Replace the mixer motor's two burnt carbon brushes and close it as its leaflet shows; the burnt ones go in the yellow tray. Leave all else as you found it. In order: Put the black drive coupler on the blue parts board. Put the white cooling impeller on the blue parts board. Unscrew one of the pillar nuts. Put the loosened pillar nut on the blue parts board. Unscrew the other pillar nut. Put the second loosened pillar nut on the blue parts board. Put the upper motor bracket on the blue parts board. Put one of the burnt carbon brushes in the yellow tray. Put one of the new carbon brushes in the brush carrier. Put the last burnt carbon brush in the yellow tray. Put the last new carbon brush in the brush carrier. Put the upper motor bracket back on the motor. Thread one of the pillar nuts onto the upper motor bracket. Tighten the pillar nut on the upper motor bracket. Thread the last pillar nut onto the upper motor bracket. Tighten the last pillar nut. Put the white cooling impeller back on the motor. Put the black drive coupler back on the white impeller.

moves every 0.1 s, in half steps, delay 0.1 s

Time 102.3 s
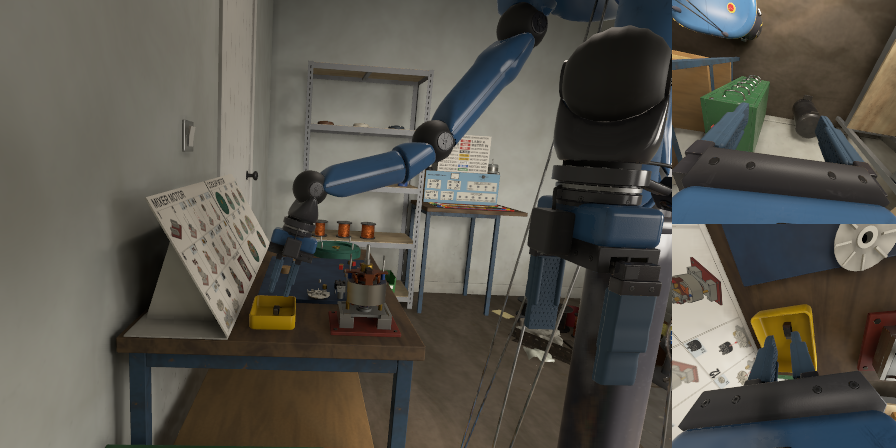C509 R474574468476597490597524504022e557488503 L557539339500600500508500400094e603505399

hold
L500498500
R504498508498504498504
R515498531496520496500
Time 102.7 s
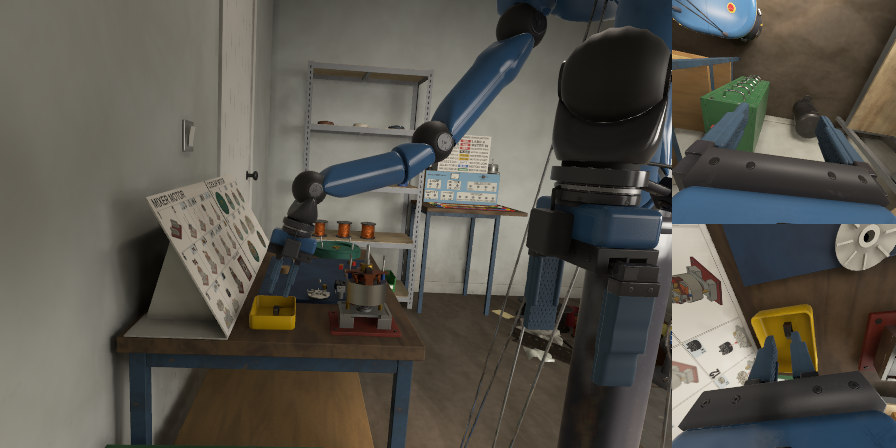C509 R474574468476597490597524504022e557489503 L556539339500600500508500400094e603505399

R526498559492538494500
R539498587488558490500
R546498610488572486500
R550498618488578486500
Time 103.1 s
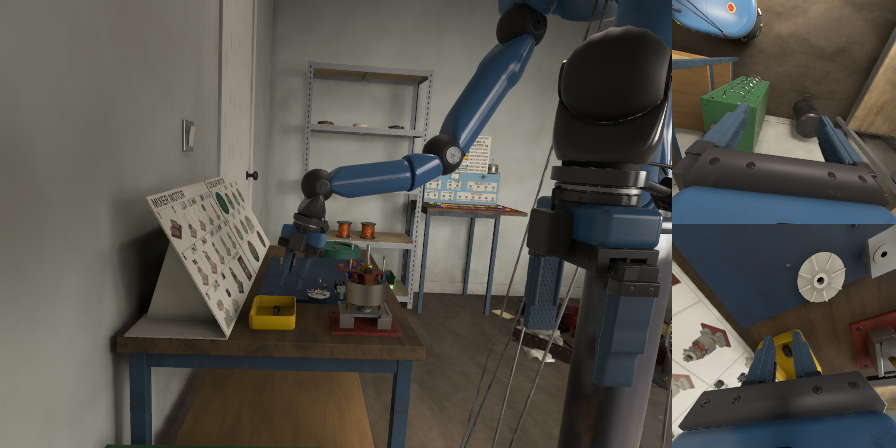C509 R481574483480597491594517469026e565496510 L556539339500600500508500400094e603505399

R550498618488580486500
R550500616490580486500
R550500616492580486500
R550500618492580488500
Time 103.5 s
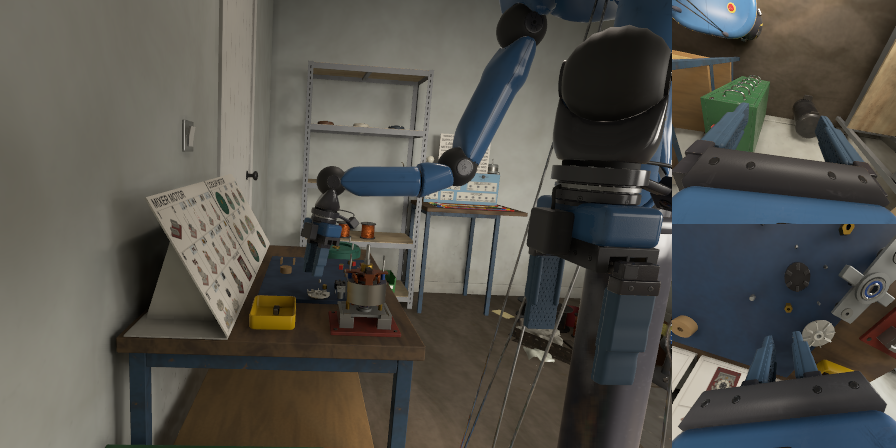C509 R492573509485599494561504421026e577502521 L556539339500600500508500400094e603505399

R550500618494580488500
R550502618496582488500
R550502618498582488500
R550504618498580488500
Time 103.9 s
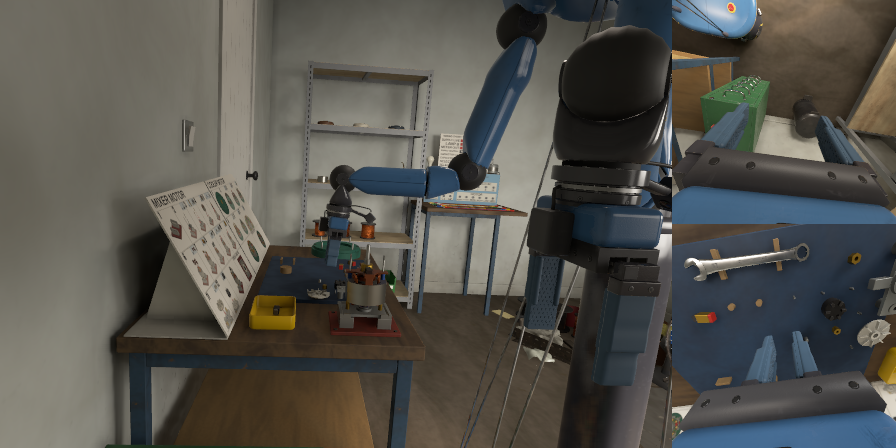C509 R502574535491600496504496400026e586505527 L556539339500600500508500400094e603505399

R550506618498580490500
R550508616500580490500
R546508610502576490500
R537510589504560492500
